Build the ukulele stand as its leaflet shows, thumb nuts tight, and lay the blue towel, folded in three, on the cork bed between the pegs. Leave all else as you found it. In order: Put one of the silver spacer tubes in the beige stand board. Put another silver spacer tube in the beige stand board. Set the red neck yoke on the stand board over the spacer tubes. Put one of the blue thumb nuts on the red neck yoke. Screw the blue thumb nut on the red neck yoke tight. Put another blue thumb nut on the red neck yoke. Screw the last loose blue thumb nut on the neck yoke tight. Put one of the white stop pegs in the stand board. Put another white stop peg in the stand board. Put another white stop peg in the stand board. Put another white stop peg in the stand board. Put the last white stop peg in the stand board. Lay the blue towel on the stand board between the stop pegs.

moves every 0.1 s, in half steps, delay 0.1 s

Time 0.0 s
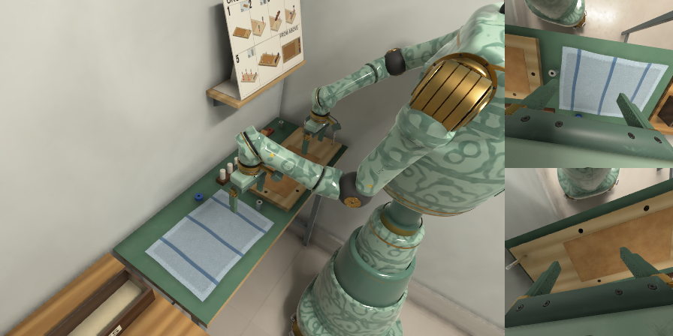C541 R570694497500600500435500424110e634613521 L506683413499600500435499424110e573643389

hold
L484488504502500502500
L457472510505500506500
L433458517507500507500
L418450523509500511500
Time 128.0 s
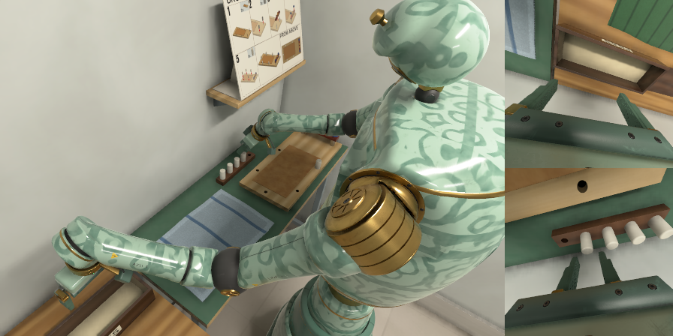C541 R501707502457585530443500418036e596650474 L417681340477597513450500413110e498651334

R502536500
R500520500
hold
hold
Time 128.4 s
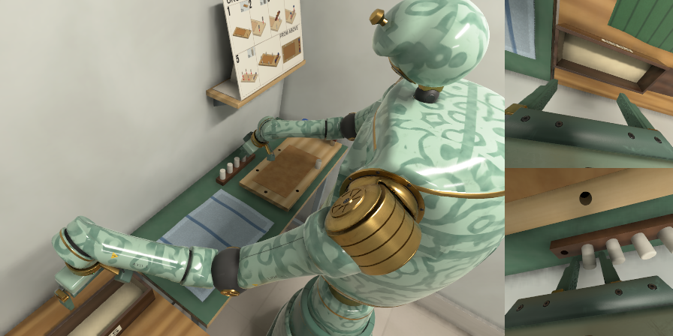C541 R501713502456585530443500418036e595651472 L417681340477597513450500413110e498651334

R502498500500500500463
hold
hold
hold
hold
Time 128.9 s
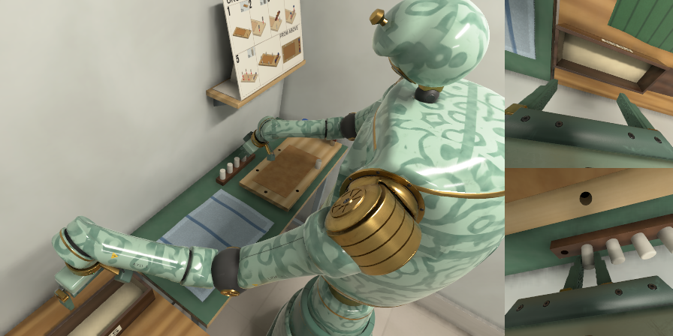C541 R501713502456585530443500418020e595651473 L417681340477597513450500413110e498651334

hold
R502480500
R506462501
R525458511500496498500
R546464521500492496500
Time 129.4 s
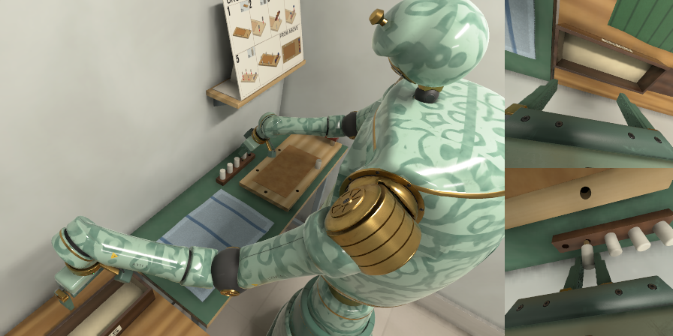C541 R502708502456585530443500418020e597651474 L417681340477597513450500413110e498651334

R568470531498486498500e569462543
R583476542498482500500
R589484547500482502500
R590490551500482502500
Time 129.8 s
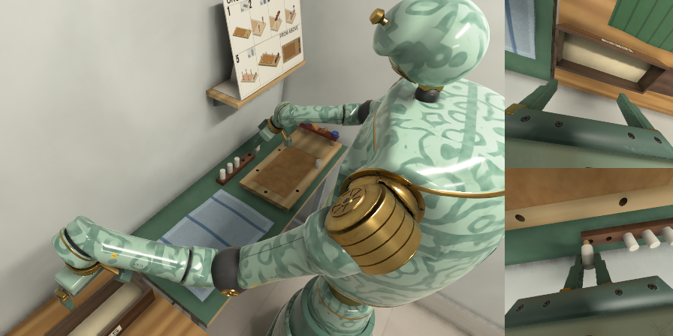C541 R517702510454585525452500412020e610643482 L417681340477597513450500413110e498651334

R589504549500482502500
R585518544500484500500
R570524533500488500500
R553520523
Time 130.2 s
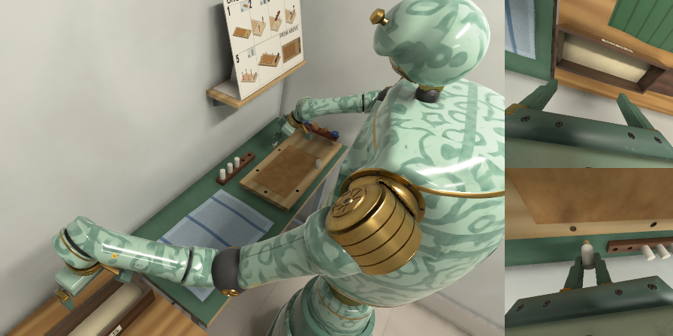C541 R536704519451585519463500407020e626632487 L417681340477597513450500413110e498651334

R529512511502498500500
hold
hold
hold
R500498500
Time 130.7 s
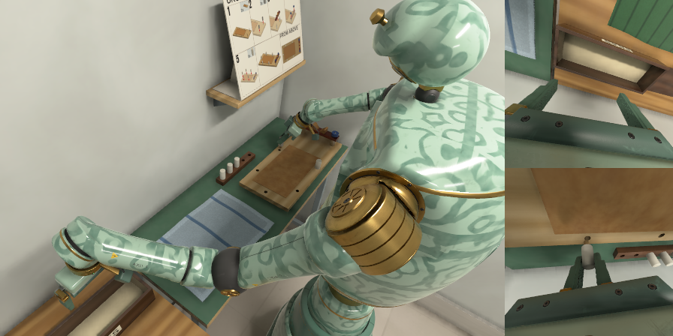C541 R541706521450585519465501406020e630629488 L417681340477597513450500413110e498651334

R500500500
R498504498
R497508494498500500500
R498510496
R498510498
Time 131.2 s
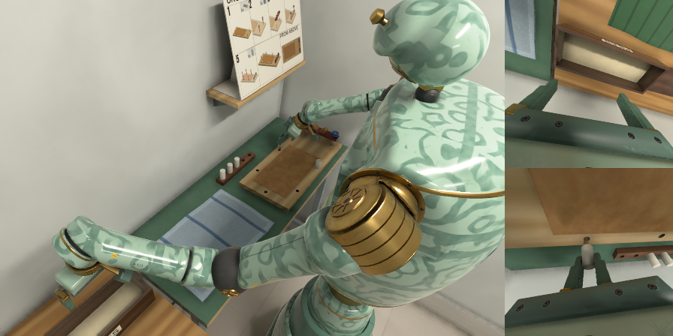C541 R540707521450585519465500406020e629630488 L417681340477597513450500413110e498651334

R500510498
R500510498
R502510500
R502510500
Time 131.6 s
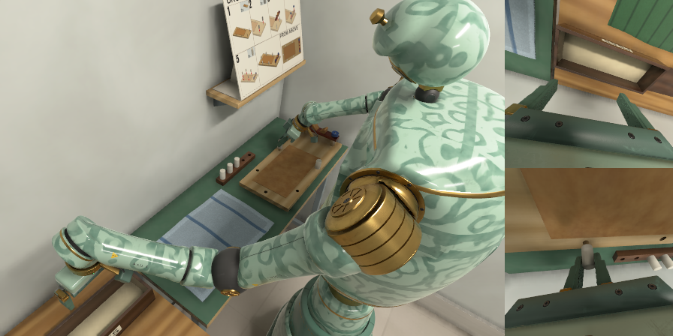C541 R540710521450585518465500406020e629632487 L417681340477597513450500413110e498651334

R500512500
R500512500
R500510500
hold
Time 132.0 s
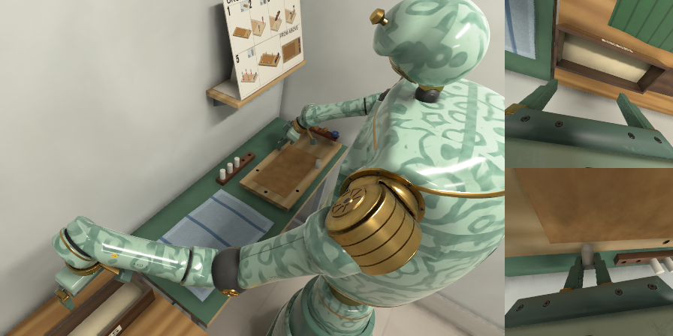C541 R540712521450585518465500406020e628633486 L417681340477597513450500413110e498651334

R502500500500500500514
hold
hold
R500500498
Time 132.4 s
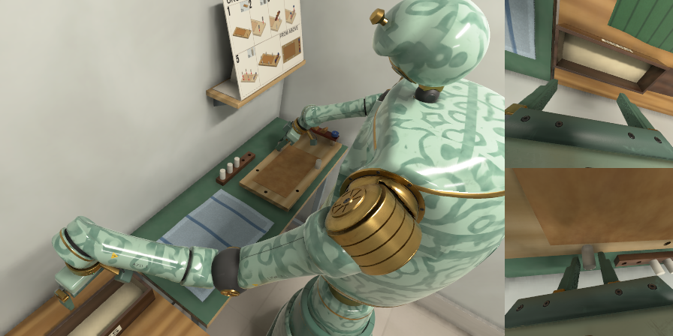C541 R540713521450585518465500406034e628633486 L417681340477597513450500413110e498651334

hold
hold
R500494500
R498472500
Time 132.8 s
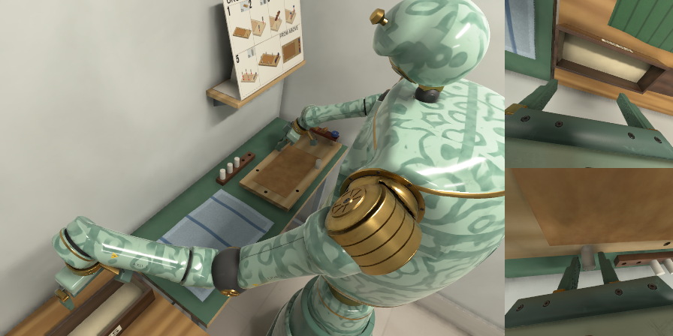C541 R540713520450585518465500406034e628634486 L417681340477597513450500413110e498651334

R494452501
R481446494
R464452484500500500503
R441464470
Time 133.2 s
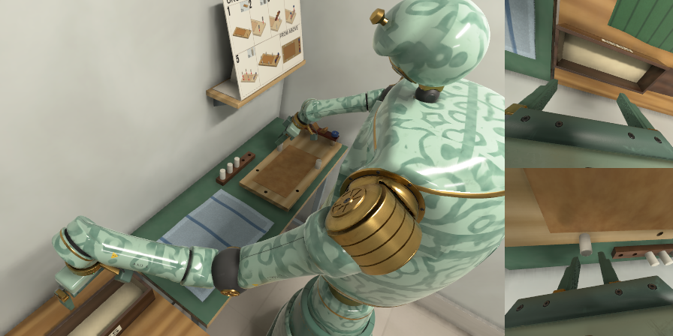C541 R538705520450585518465500406034e629630488 L417681340477597513450500413110e498651334

R425476457
R416484448
R412490443500498500500
R413494441
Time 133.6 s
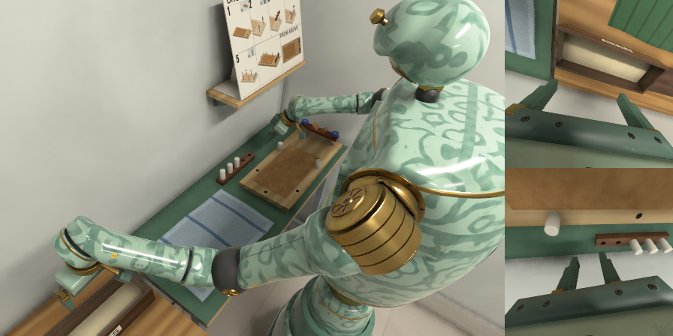C541 R523699512450585518465500406037e620635487 L417681340477597513450500413110e498651334

R413498439
R417508438
R422516442
R435522452
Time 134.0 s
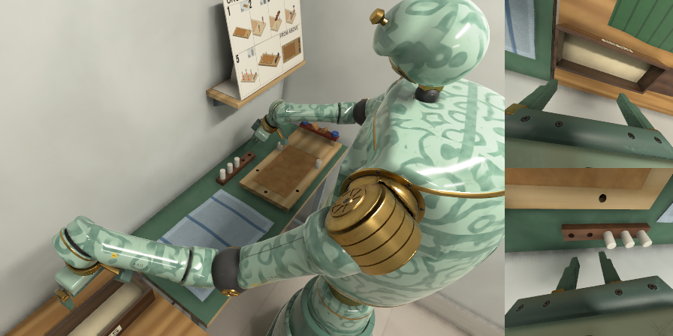C541 R505699499450585518466500406037e604644481 L417681340477597513450500413110e498651334

R457522470
R478514484
R493504495
hold
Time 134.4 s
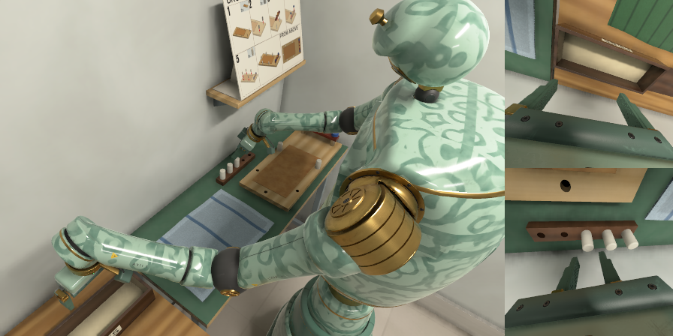C541 R495704492451585518466500406037e594648476 L417681340477597513450500413110e498651334

hold
R502518500
R502538498
R502544498
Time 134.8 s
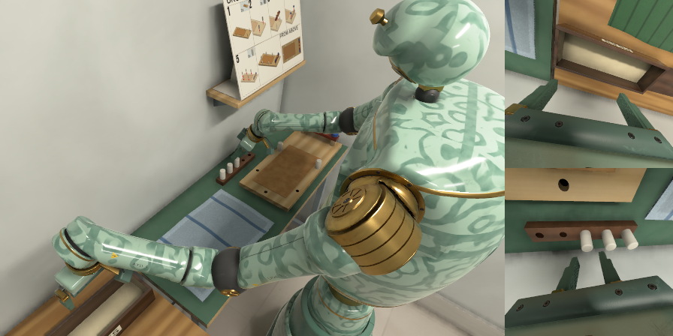C541 R494705492450585518466500406037e593648475 L417681340477597513450500413110e498651334

R502536500
R502522500
hold
hold
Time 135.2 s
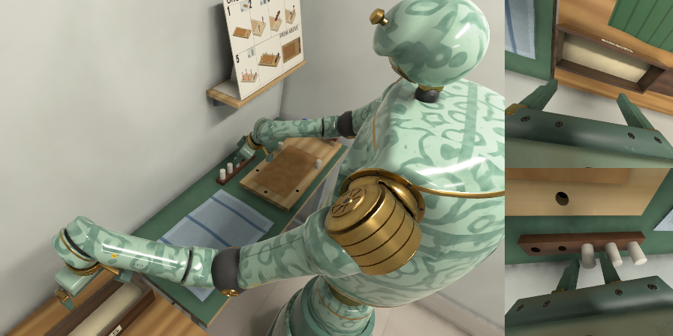C541 R494713492450585518466500406037e592650473 L417681340477597513450500413110e498651334

R500498500500500500463
hold
hold
hold
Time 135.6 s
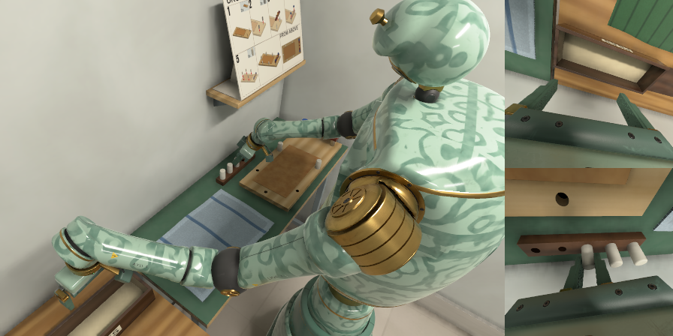C541 R494713492450585518466500406019e592650473 L417681340477597513450500413110e498651334

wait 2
R502480498
R508462495500502500500
R525460487500510500500
R542466478500518502500
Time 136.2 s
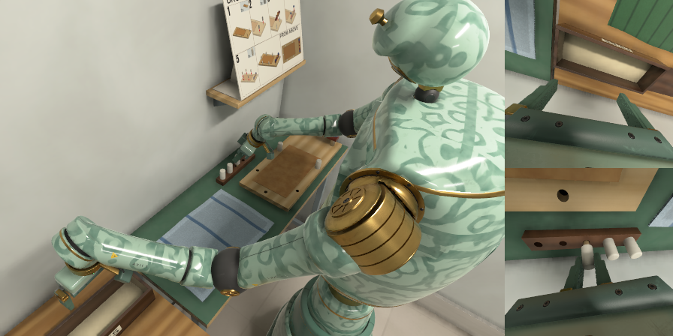C541 R496708491451585519464500407019e594650474 L417681340477597513450500413110e498651334

R565472465502526502500
R580478456502532502500
R589486451500534500500
R593494448500536498500
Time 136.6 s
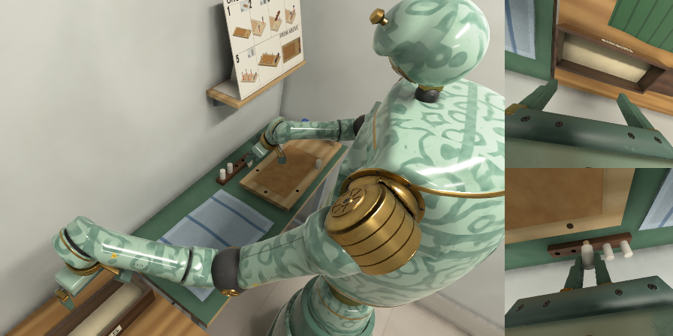C541 R510702483454584529446500416019e606652472 L417681340477597513450500413110e498651334

R595500448500536498500
R595500450498536498500e562520455
R595498450498536496500e559518450
R597498450500536496500e558518440
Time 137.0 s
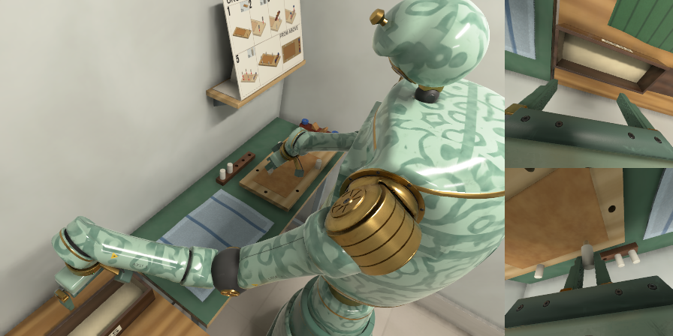C541 R530701473464585538427499432019e620657464 L417681340477597513450500413110e498651334

R596508452502536498500e560514434
R590518453502536500500e558508436
R571524463500526500500
R549522473500516500500
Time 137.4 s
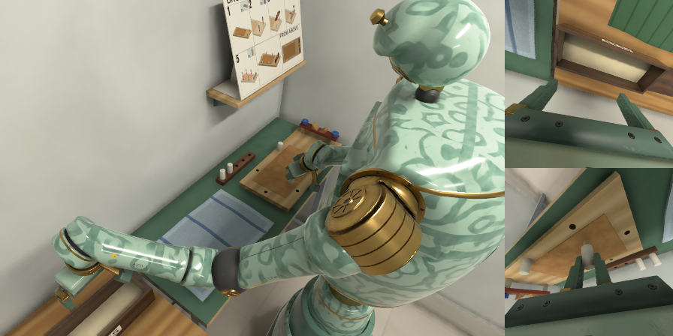C541 R549703463475585546412500453019e633659451 L417681340477597513450500413110e498651334

R527516485500508500500
R509506493
hold
hold
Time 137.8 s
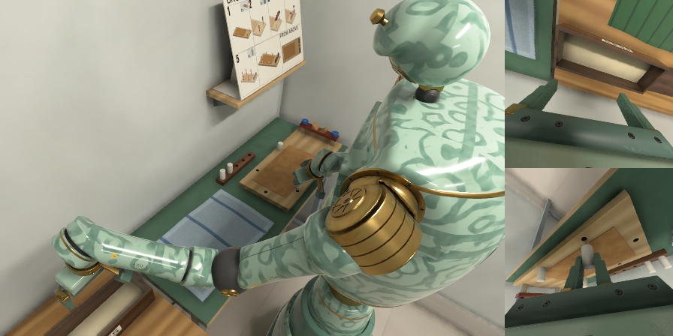C541 R554706460477585548409500457019e638659447 L417681340477597513450500413110e498651334

hold
R502504502
R504508502
R506510501
R504510500
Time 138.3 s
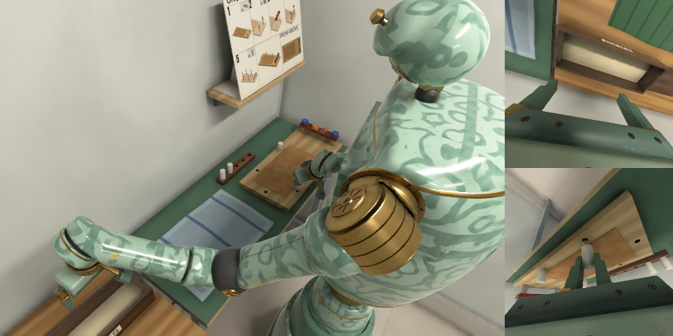C541 R554707460477585548410500457019e638659447 L417681340477597513450500413110e498651334

R502510500
R500510500
R500514500
R500500500
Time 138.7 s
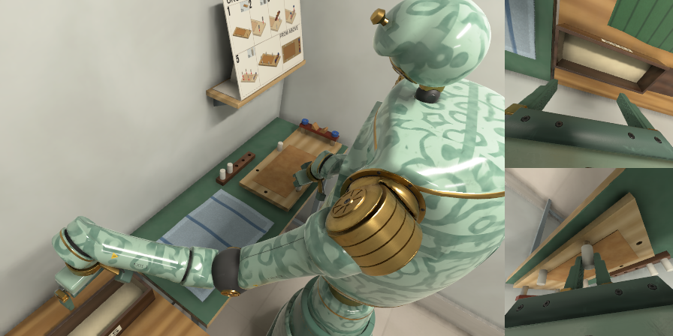C541 R555709460477585548410500457019e639658448 L417681340477597513450500413110e498651334

hold
hold
hold
hold
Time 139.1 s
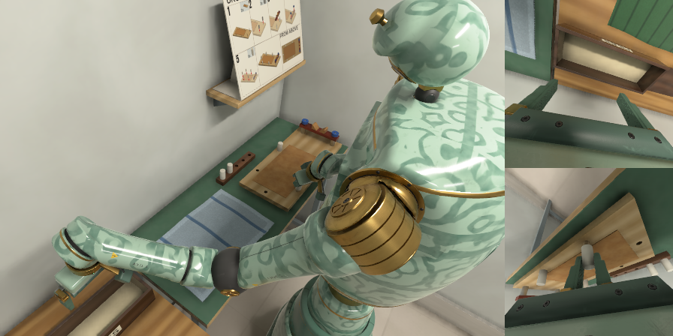C541 R555709460477585547410500457019e639659447 L417681340477597513450500413110e498651334

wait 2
R498500502498500500500
R498502504
R498502502
R500500498
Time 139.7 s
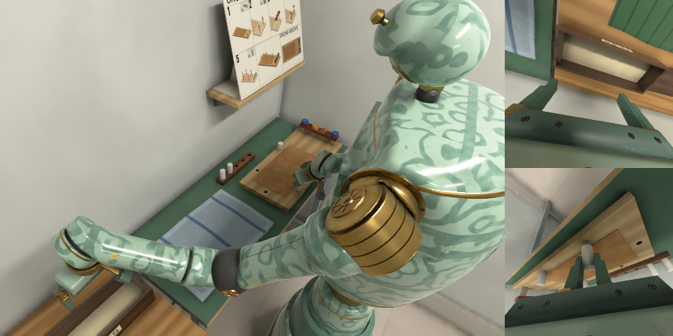C541 R555709461477585547410499457019e638658448 L417681340477597513450500413110e498651334

R502500496
R504502496
R502504498
R502504500
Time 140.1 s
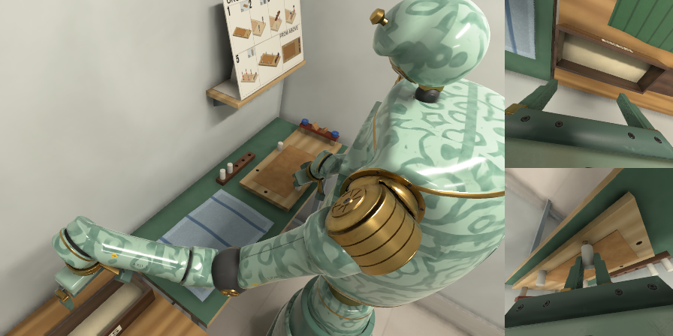C541 R554709461477585547410499457019e639658447 L417681340477597513450500413110e498651334

hold
hold
hold
R502502500498502498500
hold
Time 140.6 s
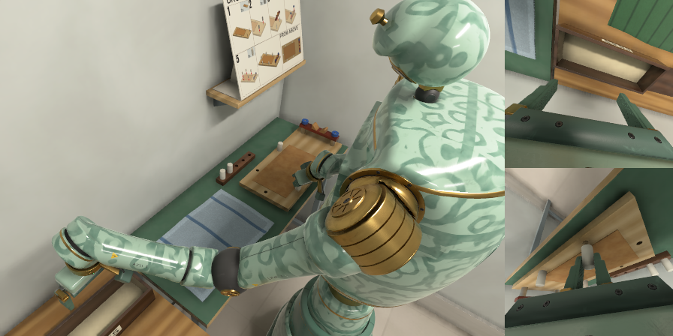C541 R554709461477585547410499457019e639658448 L417681340477597513450500413110e498651334

R500502498
R502502496
R501502494
R503500492
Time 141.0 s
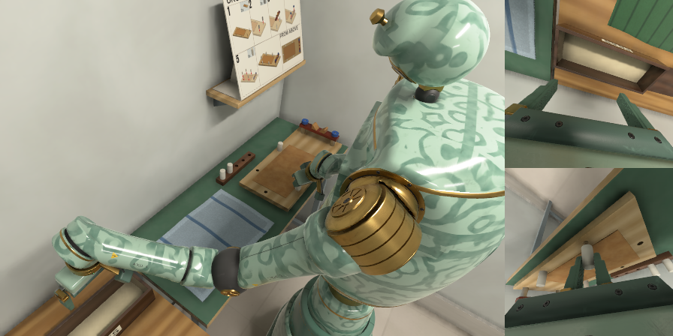C541 R554709461478585547409500458019e638659447 L417681340477597513450500413110e498651334

R505502491
hold
R505502493
R506502495
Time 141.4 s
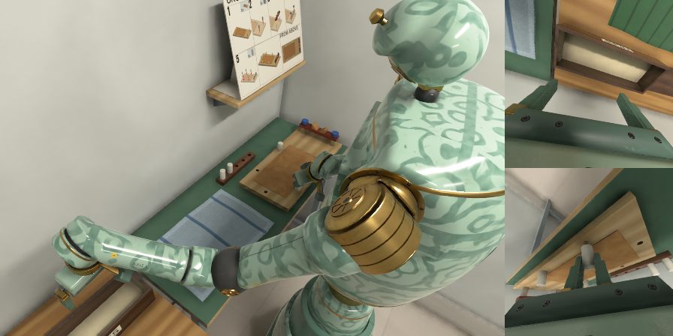C541 R555709461477585548409499458019e639659447 L417681340477597513450500413110e498651334

R504502498
hold
R502502496
hold
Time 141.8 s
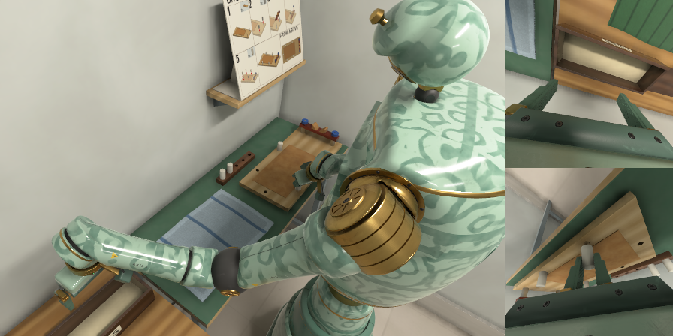C541 R555709461478585547409499458019e639659447 L417681340477597513450500413110e498651334

hold
hold
R501504494498498500500
R501506492
R501510492
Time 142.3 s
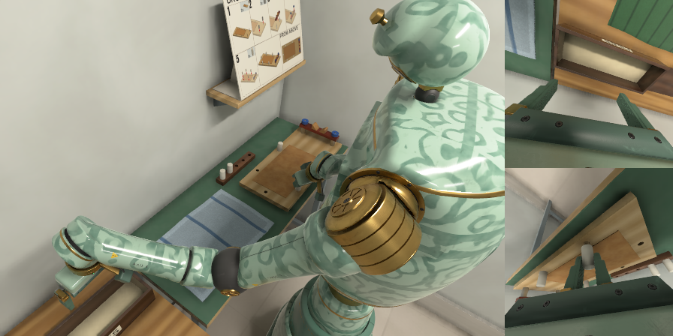C541 R555710461477585548409499458019e639659447 L417681340477597513450500413110e498651334

R501512492
R501514492
R503514494496498498500
R503510494
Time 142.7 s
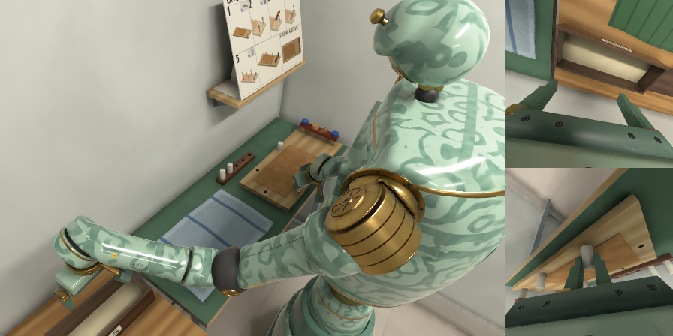C541 R554711461477585548409500458019e638659447 L417681340477597513450500413110e498651334

R503506492496500498515
hold
hold
R500498500
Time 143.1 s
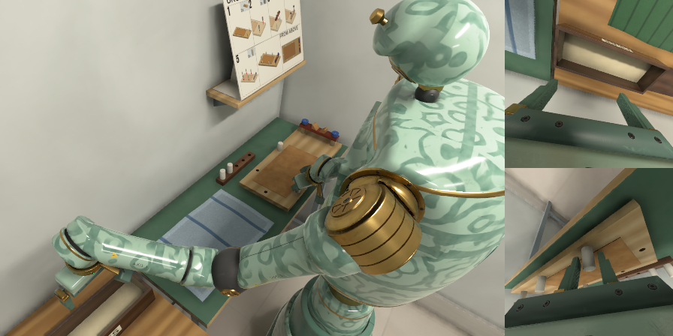C541 R555713460477585547410500457034e638659447 L417681340477597513450500413110e498651334

hold
hold
hold
R500476500
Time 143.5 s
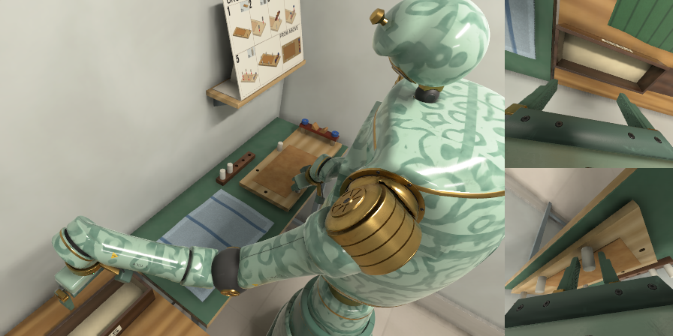C541 R555713460478586546410499457034e638659447 L417681340477597513450500413110e498651334

R496452502500498500500
R481448508500494500500e486504505
R457456516500488500500e468508517
R432462527500484500500e444512526
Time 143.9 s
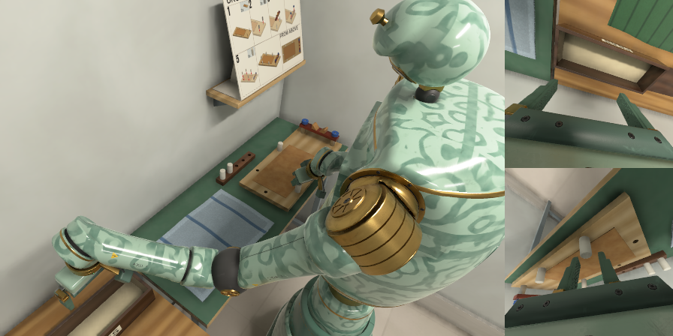C541 R553705460476586546411499455034e638659447 L417681340477597513450500413110e498651334

R413468535500480500500e427512534
R402482540500476500500e420508540
R396496541500476502500e418500543
R395506537502476502500e420494540
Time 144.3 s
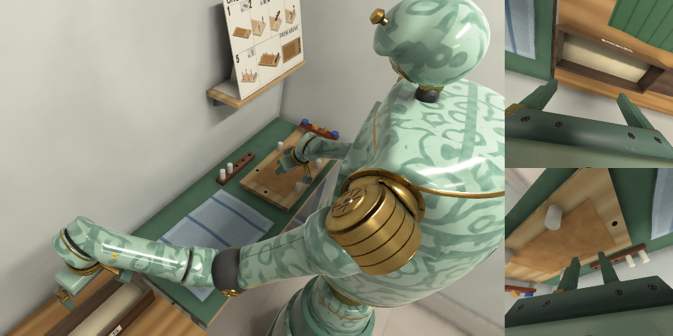C541 R536699467471586542418500443034e623661454 L417681340477597513450500413110e499651334

R395508533502476502500e419490536
R390506527500476504500e417486531
R390504523500476504500e416484525
R392508525500476502500e414480521
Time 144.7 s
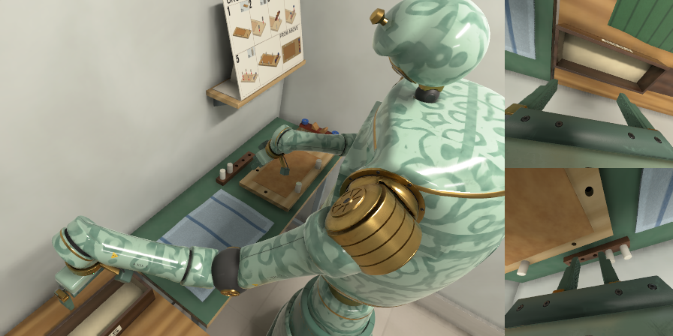C541 R513700475463585537429500430034e605660461 L417681340477597513450500413110e499651334

R398514527500478500500e415476517
R420514528500482500500
R444514524500488500500
R471510513
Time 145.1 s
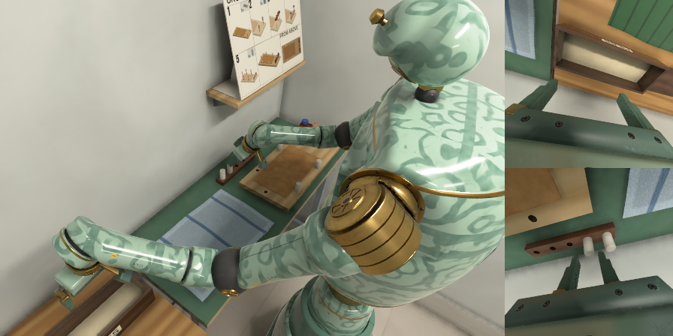C541 R492703480458585531441500419034e588655465 L417681340477597513450500413110e499651334

hold
R502502500
hold
hold
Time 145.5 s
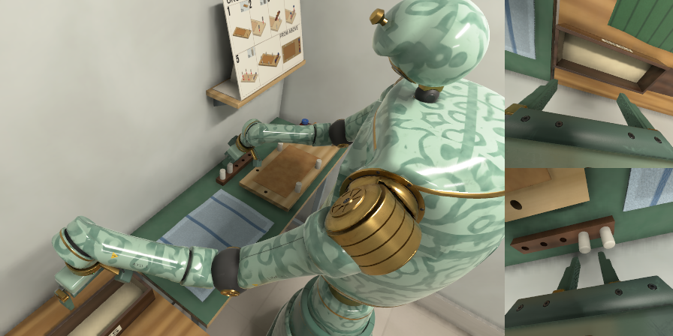C541 R488704482457585530443500418034e584654465 L417681340477597513450500413110e498651334

hold
hold
R502502500
hold
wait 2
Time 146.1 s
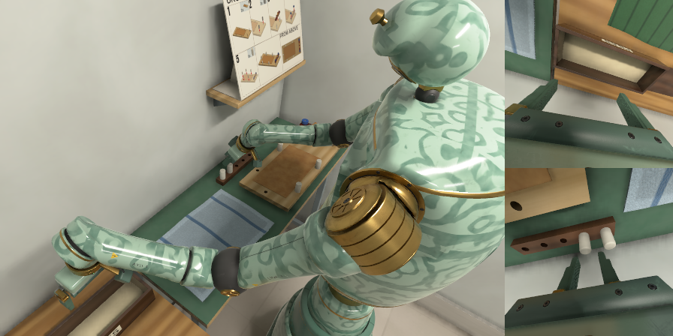C541 R488705482457585530443500418034e584654465 L417681340477597513450500413110e498651334

R502516502
R502534504
R502538502
R502532500
